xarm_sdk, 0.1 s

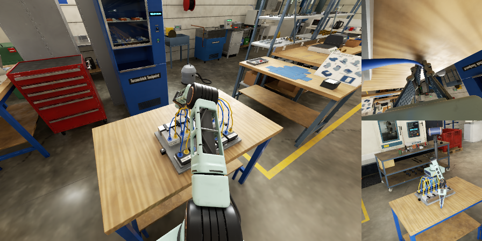R 751 -382 23, 48 -47 -74, 69 72 -1, 9. Base. Head -29 40. Camera -6 93 657, 67 -38 -64, -49 -87 0
arm.set_servo_cartesian([751.5, -381.9, 23.0, -179.4, 42.3, 136.6])
arm.set_gripper_position(54)
base.move(0.0, 0.0, 0.0)
head.move(-29.5, 40.0)

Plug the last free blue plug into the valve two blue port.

arm.set_servo_cartesian([750.6, -381.4, 31.0, -179.4, 42.3, 136.6])
arm.set_gripper_position(0)
base.move(0.1, -0.1, 0.0)
head.move(-29.3, 40.0)
